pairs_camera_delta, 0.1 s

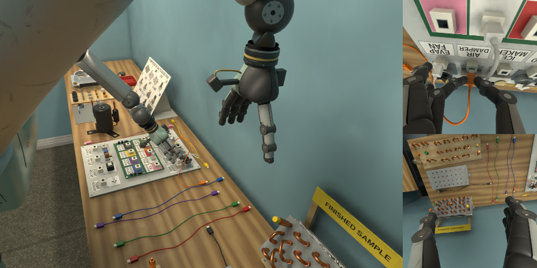R 96 0 551, -5 85 53, -38 -50 78, 126, tips 0 -75 145, 23 74 147, 0 74 147, -23 74 147. L -145 73 1271, 46 65 61, -41 -46 79, 9, tips 0 16 144, 23 -77 145, 0 -11 145, -23 -79 145. Base. Camera 807, 5 -85 -53

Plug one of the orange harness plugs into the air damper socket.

R: position x=+0 y=+0 z=+0 | L: position x=+3 y=+1 z=+3 rotation rx=+0.2 ry=-0.2 rz=+0.0 grip=-9 thumb thumb_x=+0 thumb_y=-25 thumb_z=-13 index index_x=+0 index_y=-1 index_z=+0 middle middle_x=+0 middle_y=+35 middle_z=-22 ring ring_x=+0 ring_y=+1 ring_z=+1 | base forward=+0 left=+0 turn_left=+0.0
